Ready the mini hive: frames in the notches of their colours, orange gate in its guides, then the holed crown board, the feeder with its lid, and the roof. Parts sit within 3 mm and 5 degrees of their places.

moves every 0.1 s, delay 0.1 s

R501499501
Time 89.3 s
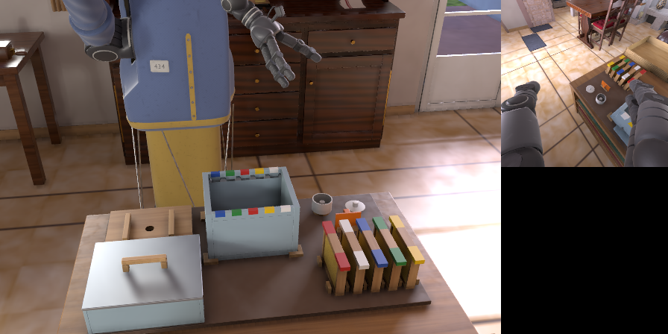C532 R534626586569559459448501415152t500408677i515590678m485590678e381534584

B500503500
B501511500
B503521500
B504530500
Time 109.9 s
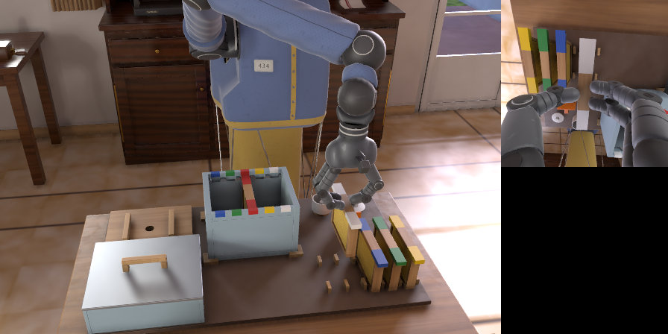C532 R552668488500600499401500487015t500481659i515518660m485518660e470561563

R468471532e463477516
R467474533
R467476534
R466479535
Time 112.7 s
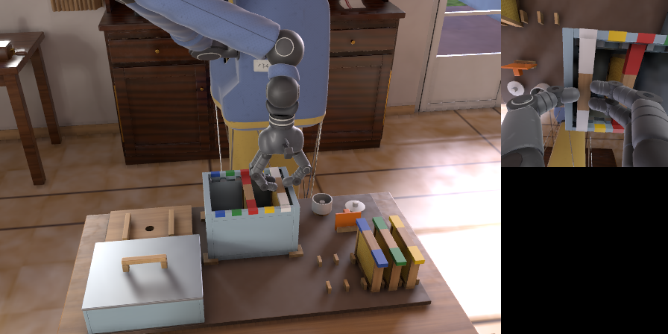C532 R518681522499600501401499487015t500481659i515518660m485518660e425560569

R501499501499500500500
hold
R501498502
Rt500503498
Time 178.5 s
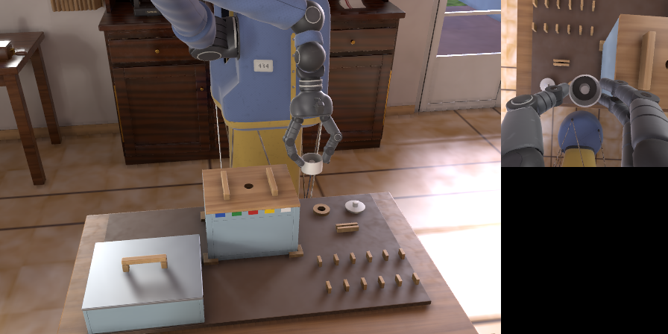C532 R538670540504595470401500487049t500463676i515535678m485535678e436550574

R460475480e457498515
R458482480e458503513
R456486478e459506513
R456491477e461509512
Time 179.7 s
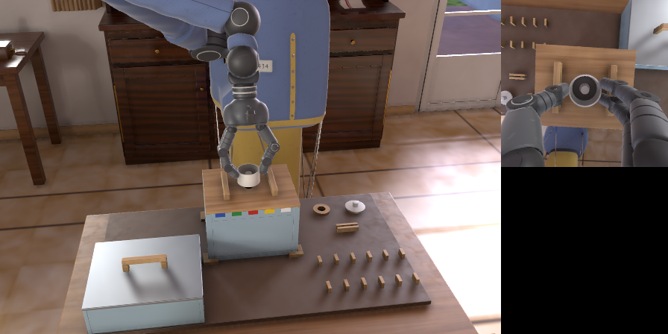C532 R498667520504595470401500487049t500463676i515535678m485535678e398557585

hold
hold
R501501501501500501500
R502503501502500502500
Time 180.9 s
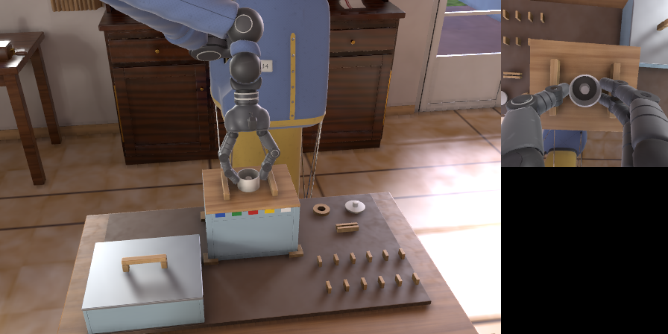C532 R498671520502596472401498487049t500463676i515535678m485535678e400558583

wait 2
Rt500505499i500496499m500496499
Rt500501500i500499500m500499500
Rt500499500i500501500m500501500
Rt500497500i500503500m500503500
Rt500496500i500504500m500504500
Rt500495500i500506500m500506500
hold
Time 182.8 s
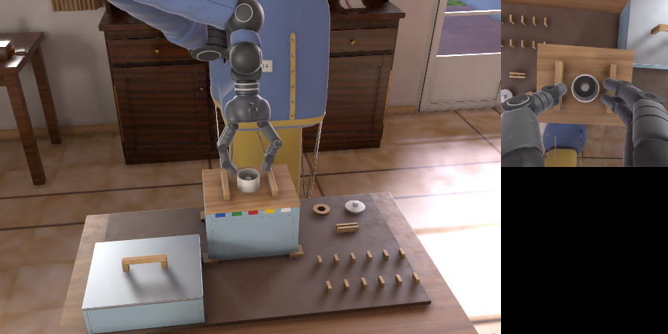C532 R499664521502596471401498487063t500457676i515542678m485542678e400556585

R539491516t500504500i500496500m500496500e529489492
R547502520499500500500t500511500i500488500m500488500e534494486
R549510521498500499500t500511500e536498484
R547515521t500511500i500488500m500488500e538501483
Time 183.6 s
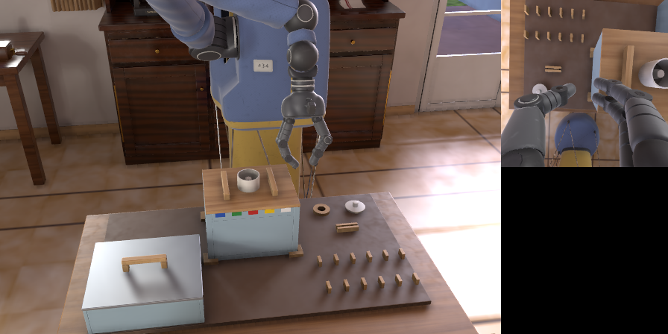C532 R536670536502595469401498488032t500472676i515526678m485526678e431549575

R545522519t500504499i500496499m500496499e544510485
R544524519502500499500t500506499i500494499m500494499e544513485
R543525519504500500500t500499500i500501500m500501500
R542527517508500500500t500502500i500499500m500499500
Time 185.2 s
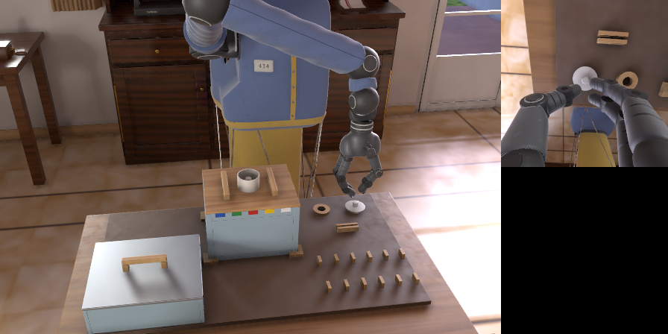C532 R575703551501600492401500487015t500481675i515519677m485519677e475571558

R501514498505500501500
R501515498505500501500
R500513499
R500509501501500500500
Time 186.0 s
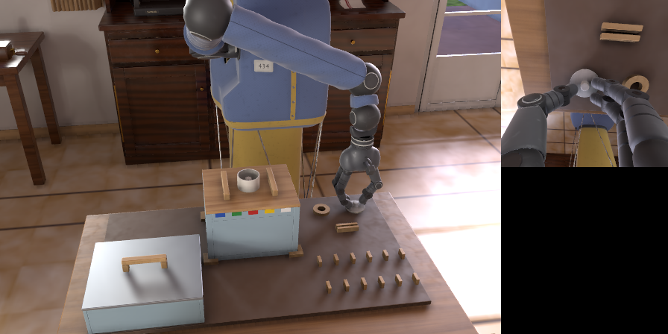C532 R574712550500600500401500487022t500477676i515521678m485521678e475579554

Rt500505500i500495500m500495500
Rt500505500i500495500m500495500
Rt500505500i500495500m500495500
Rt500505500i500495500m500495500
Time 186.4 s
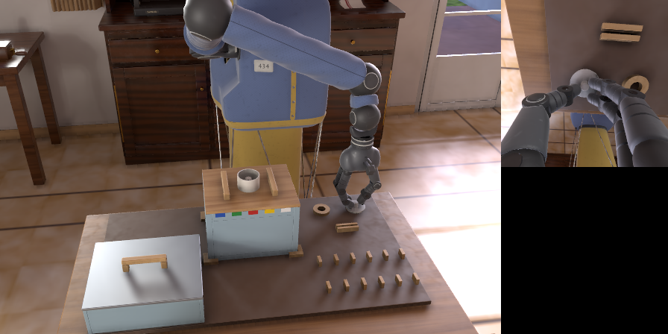C532 R574712550500600500401500487010t500483677i515516678m485515678e475579554

Rt500499500i500499500m500495500
Rm500495500
Rt500502499i500497499m500499500
Rt500507498i500496499m500499499
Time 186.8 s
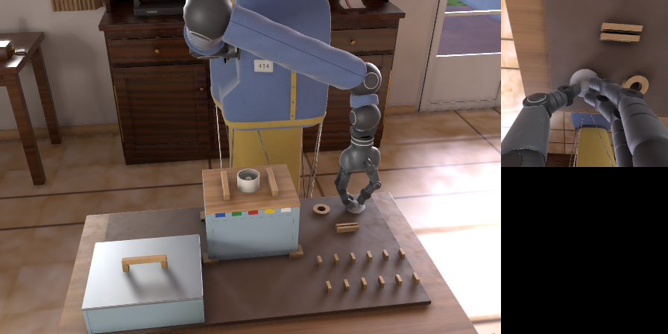C532 R574712550500600500401500487007t500482677i515515679m485510678e475579554

Ri500495499m500499499
Ri500495498
R501500501
hold
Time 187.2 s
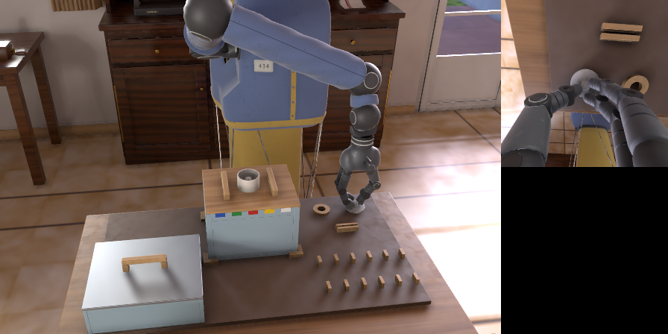C532 R575712550500600500401500487004t500485677i515515679m485509678e475579554

hold
R500491501
R500481501
R497471500
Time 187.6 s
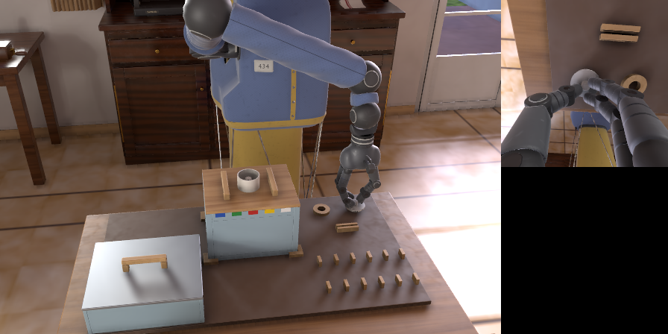C532 R574709550500600500401500487004t500485677i515515679m485509677e475578555

R493463498
R485457495e480474511
R476457492e473473512
R470460489
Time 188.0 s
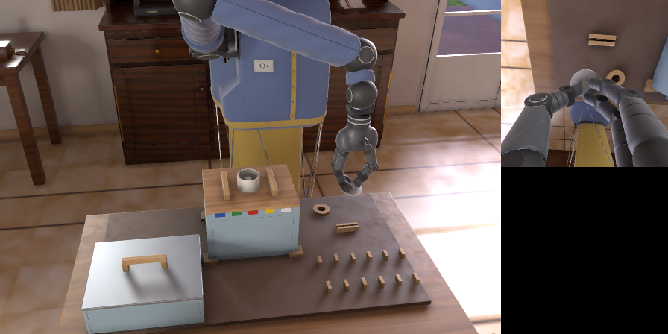C532 R569693548500600499401500487004t500485677i515515679m485509677e468569559

R466465487
R462469486
R460471486
R459474486e464487514
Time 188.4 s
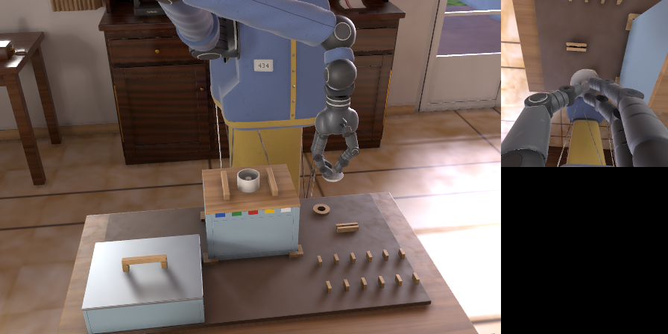C532 R553678542501600500401501487004t500485677i515515679m485509677e452559564

R458476485e464488514
R457477484e465491513
R456479483e466493513
R456481484e467495514
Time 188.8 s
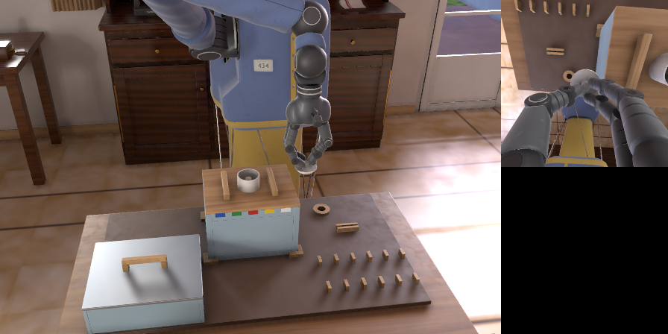C532 R533668535501600500401501487004t500485677i515515679m485509677e434554571

R456481484e468495515
R456482484
R456483484
R457489485
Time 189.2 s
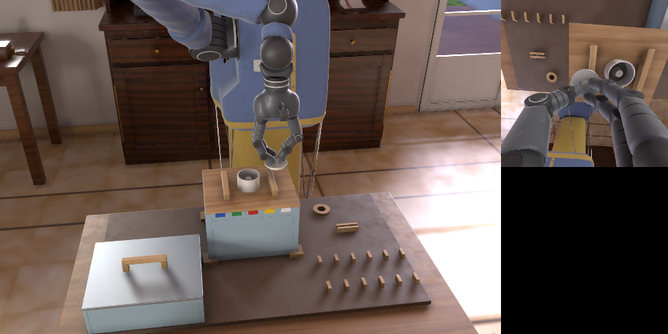C532 R513660527501600500401501487004t500485677i515515679m485509677e419551578

R462494486
R475503491e487503504
R488508496
R497506499
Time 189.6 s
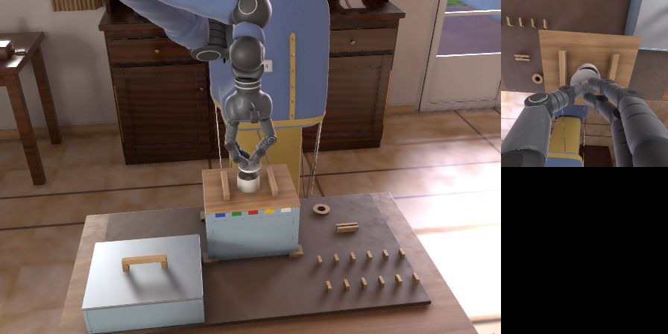C532 R498660522501600500401501487004t500485677i515515679m485509677e408552583

hold
R501499501
hold
hold
R501501501499500501500
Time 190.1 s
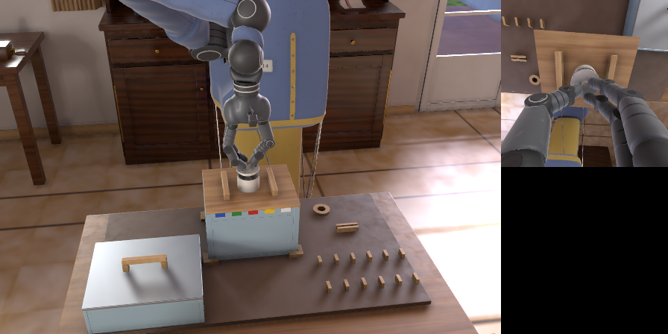C532 R498661522500600500401500487004t500485677i515515679m485509677e408553582

R502503501
R502504502
R501503501
R500503501
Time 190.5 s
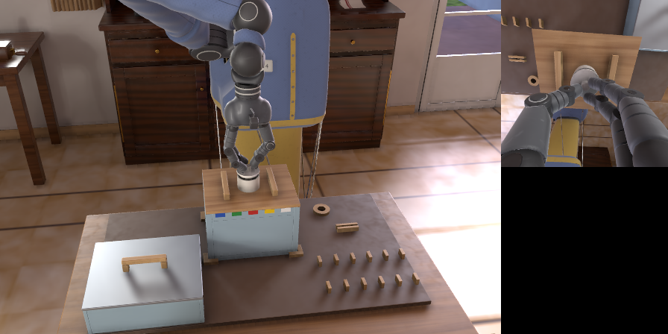C532 R498663522500600499401499487004t500485677i515515679m485509677e408553582

R501503501
R501503501
R501502501
R501501501
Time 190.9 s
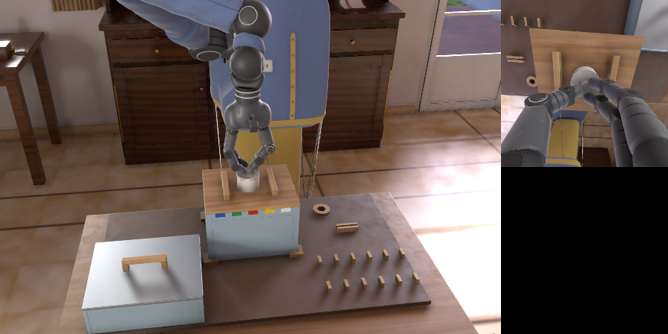C532 R498665521500600499401499487004t500485677i515515679m485509677e408554581

R501501501
R501499501
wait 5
R501498502t500503499
R501497502t500501500i500498500
Rt500499500i500501500
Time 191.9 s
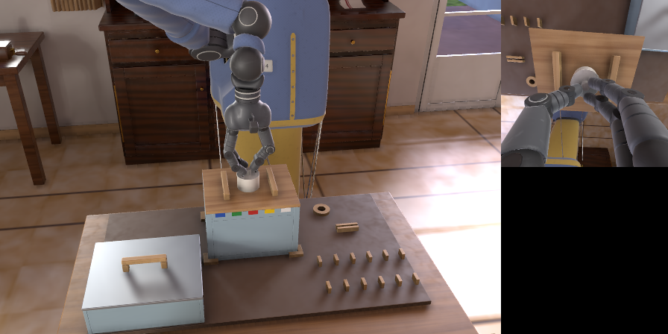C532 R498665522500600499401499487004t500485677i515515679m485509677e408555581

Rt500498500i500502500m500502500
Rt500497499i500503499m500504500
Rt500496499i500504499m500505500
Rt500495500i500505500m500509501
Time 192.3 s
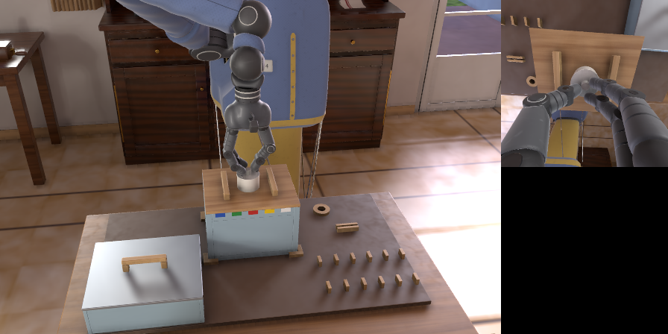C532 R498665522500600499401500487009t500483676i515518678m485511677e408555581

Ri500503500m500508500
Ri500501500m500506500
hold
hold
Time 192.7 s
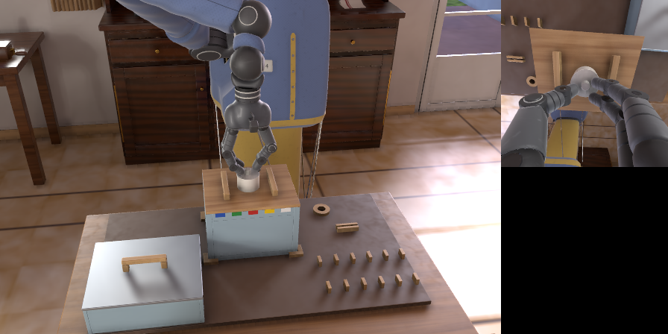C532 R498665522500600499401500487019t500479677i515521678m485519678e408555581

R501490501t500496500i500503500m500505501
R499483499499500500500t500487500i500512500m500513501
R490482492494501499500t500480500i500520500m500521500
R481487485489502499500t500475500i500525500m500526500
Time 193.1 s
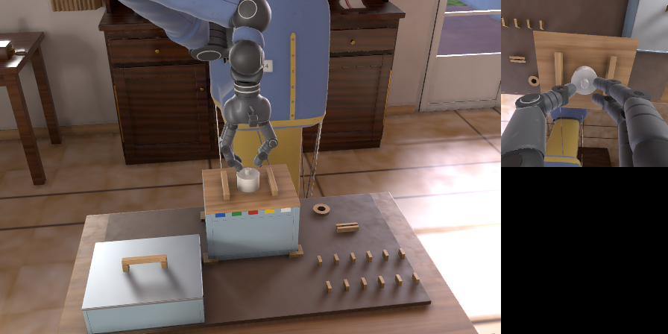C532 R497660521500600497401500487034t500471677i515527678m485527678e408553582

R475494481486502498500t500473500i500527500m500527500
R473500478484501498500t500478500i500522500m500522500
R470505474484502499500e468513512
R467509471487502499500e471515509
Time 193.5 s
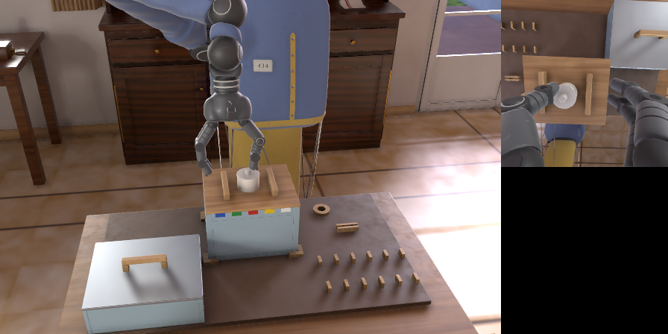C532 R485659511502597476401500490093t500441677i515557679m485557679e395555589

R466511469493502499500e477517504
R464512467497502500500
R463513466499503500500
R464513467499503500500
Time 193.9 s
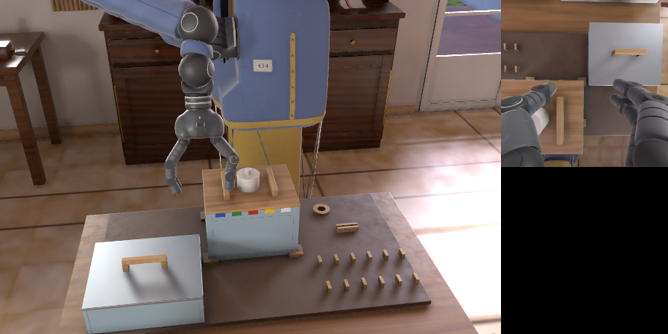C532 R469664496502595468400500493100t500438677i515560679m485560678e386561591

R465512468499502501500e488524492
R467512470500502501500e490528489
R471512473501502500500
R475511477502502500500
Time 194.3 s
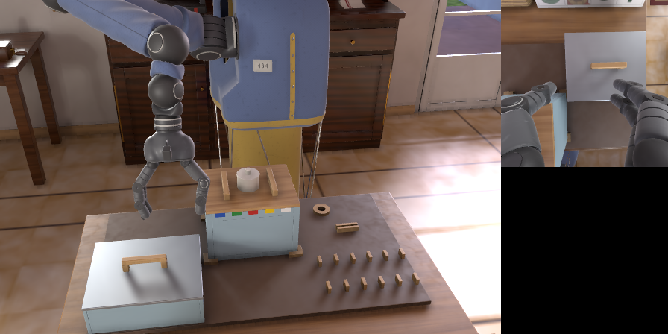C532 R453671482501595469400500496100t500438677i515560679m485560678e381571588

R480508481
R483507484500501501500
R485506488
R488506490498501500500
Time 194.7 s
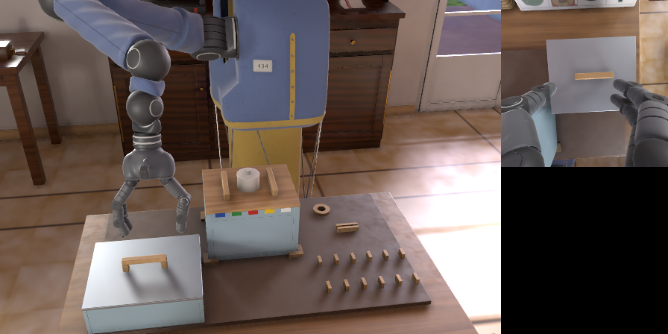C532 R444675473501596471400500498100t500438677i515560679m485560678e380575586

R491506492
R493506494499501500500
R496506495499501500500
R497505497e496513496
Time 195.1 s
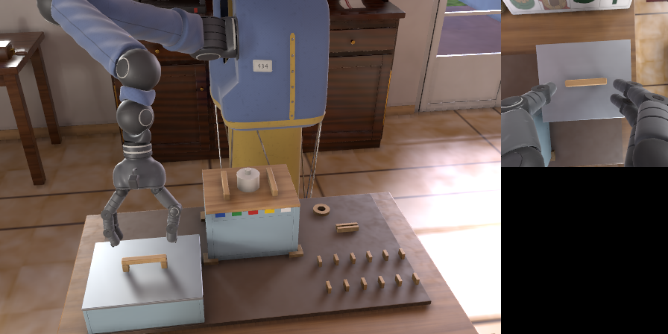C532 R440679469501595470400501499100t500438677i515560679m485560678e379578585

R498505499e495515496
R500505501e496514496
hold
hold
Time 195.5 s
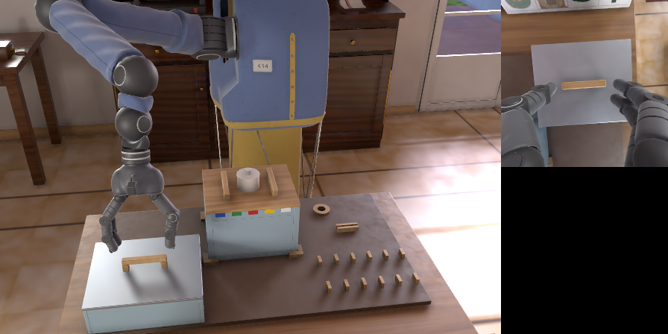C532 R439682468501595469400501500100t500438677i515560679m485560678e378583584

R501498501
hold
Rt500496500i500504500m500504500
R501504501t500492500i500508500m500508500
R501509501
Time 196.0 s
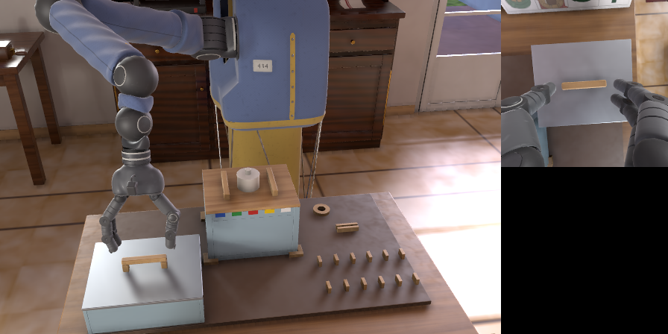C532 R439682468501595469400501500104t500436677i515562679m485562678e378583584

R501511501
R502512501
R502512501
R501511501
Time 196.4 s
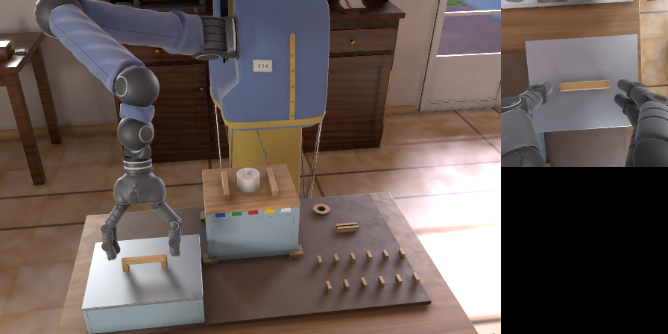C532 R440688468501595469400500500115t500430677i515568679m485568678e377586583

R501509501
R501508501
R501504501
hold
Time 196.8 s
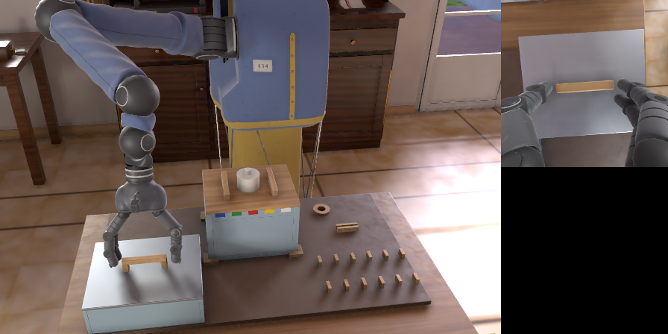C532 R440693468501595469400501500115t500430677i515568679m485568678e377588582

hold
Rt500510500i500493500m500493500
Rt500513500i500490500m500489500
Ri500489500m500489500
Rt500506500i500489500m500489500
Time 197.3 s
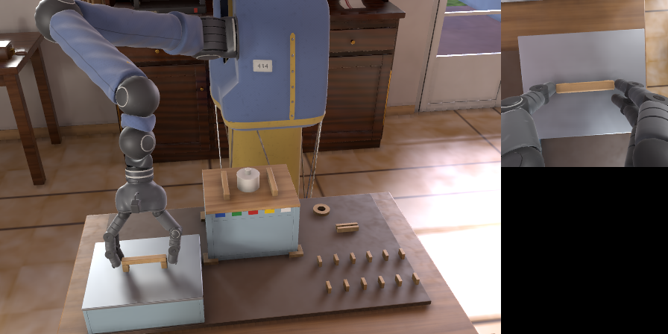C532 R440693468501595469400501500098t500440677i515561679m485560678e377588582

Rt500492500i500501500m500489500
Rm500489500
Rt500501500i500496500m500498500
Rt500520499i500484499m500491499
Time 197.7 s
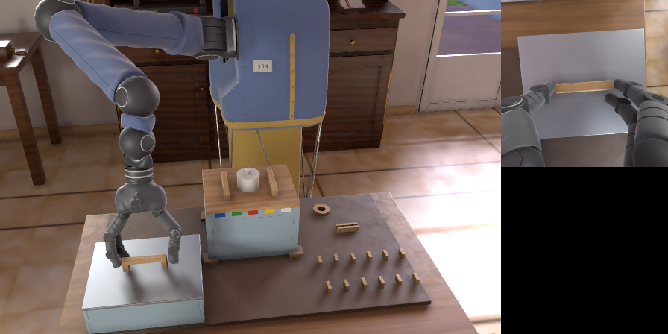C532 R440693468501595469400501500097t500434677i515560679m485548678e377588582

Rt500533497i500475498m500483497
Rt500531496i500474497m500481497
Rt500532495i500469496m500483497
Rt500531495i500465496m500489498
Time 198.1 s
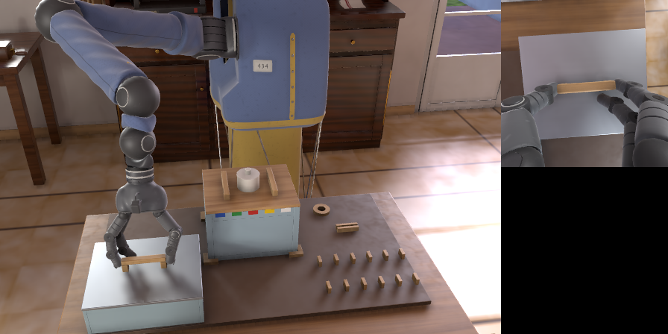C532 R440693468501595469400501500078t500445677i515560678m485532676e377588582

Ri500462496
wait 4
R501496501
hold
R501496501499499500500
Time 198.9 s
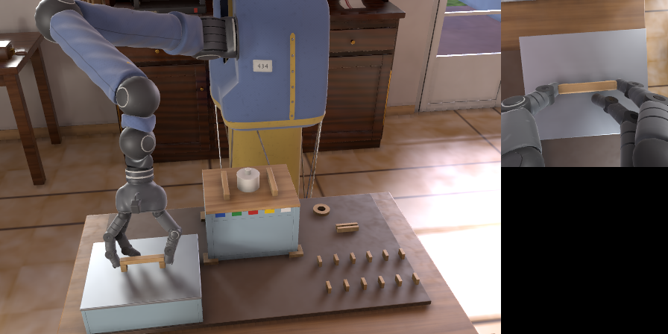C532 R440693468500595469400500500073t500446676i515561678m485524674e377588582

hold
R500496502500500500500
R501495502
R501488501
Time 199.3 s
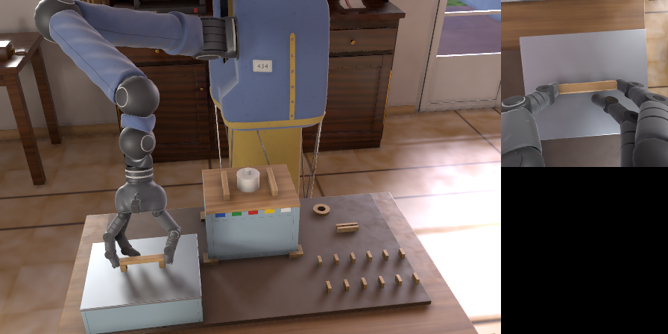C532 R439693468501595469400500499073t500447677i515562678m485524674e377588582

R501479501
R501467502
R502456503e504483505
R503448503e506479506
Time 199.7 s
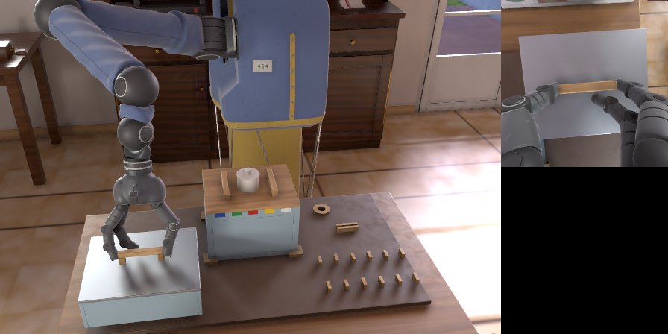C532 R439687468501595469400500499073t500447677i515562678m485524674e377585583

R503446503e508479505
R504446504e508479505
R505446505e509479505
R507446507e510478506
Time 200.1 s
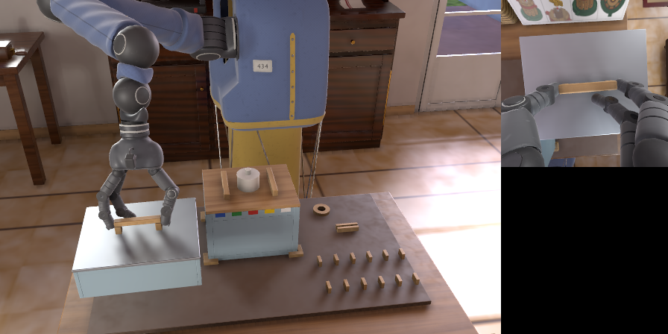C532 R440663469501595469400501499073t500447677i515562678m485524674e379575587

R511449511e511479505
R519455517e512474509
R526464524e513470512
R533476531e509478510
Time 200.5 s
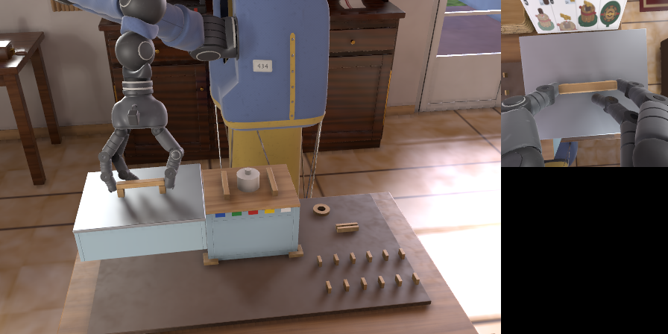C532 R445642474501595469400501499073t500447677i515562678m485524674e384564591

R537486535e505488506
R538492535e508485507
R538492535e512479510
R539490536e511482508
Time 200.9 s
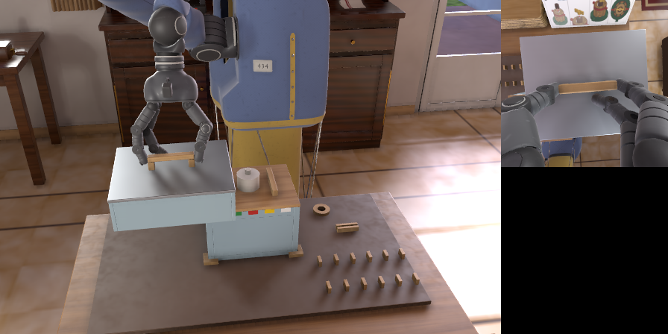C532 R460636487500595469400500499073t500447677i515562678m485524674e387554595

R539490537e509488503
R539491537e509491501
R538492536e512489502
R538491535e518478510
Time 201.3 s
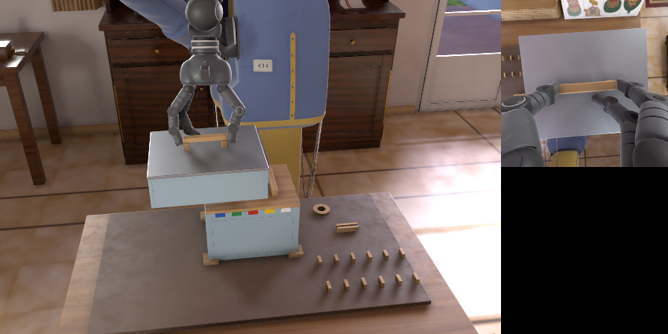C532 R478633503500595468400500499073t500447677i515562678m485524674e393547598

R539492536e520477510
R536500534e515488502
R529510527e510498495
R517518516e504505491
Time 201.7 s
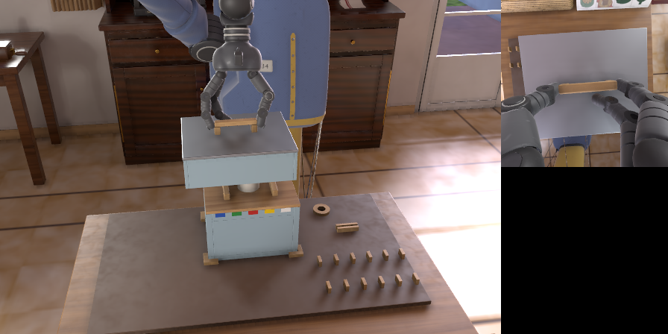C532 R494632518500595468400499500073t500447677i515562678m485524674e401538601

R507522507e498510489
R502522502e496512489
R501520502e496511490
R501518502e497510491
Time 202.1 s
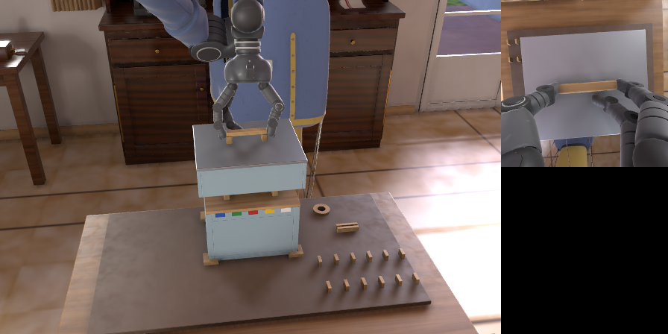C532 R498642522500595469400500499073t500447677i515562678m485524674e403540597

R501514502e497509493
R501506501e497506496
Re498503498
R501497502
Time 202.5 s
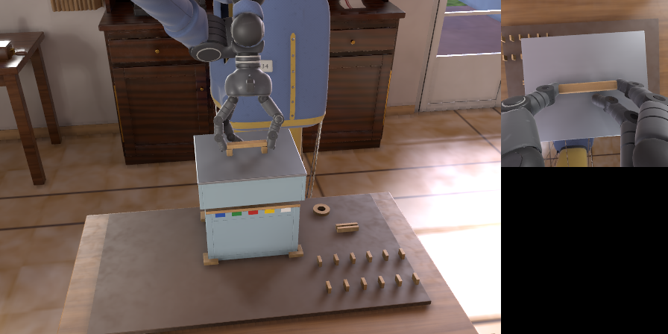C532 R498649522500595469400500499073t500447677i515562678m485524674e402543595

hold
R501497502499500500500
hold
R502498501501500500500
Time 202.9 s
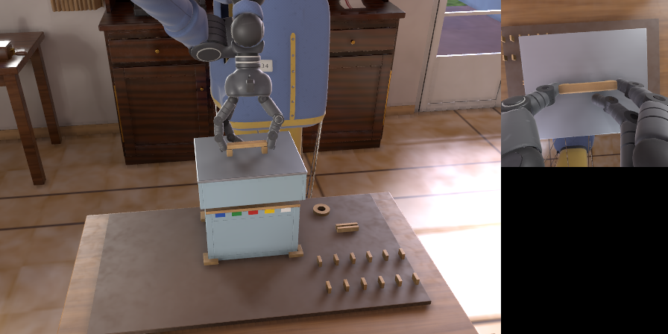C532 R498649522500595469400500499073t500447677i515562678m485524674e402543594

R503500501503501501500
R504501501504502501500
R503502501503501501500
R501502501
